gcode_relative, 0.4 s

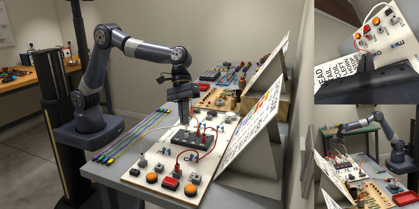R 654 -133 167, 25 -46 -85, -91 18 -36, 2. Base. Camera 924 -781 511, -46 81 -37, 88 48 -6

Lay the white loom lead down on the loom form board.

G91 G1 X-42.5 Y14.8 Z-33.9 A14.4 B4.5 C-3.5 S0.0
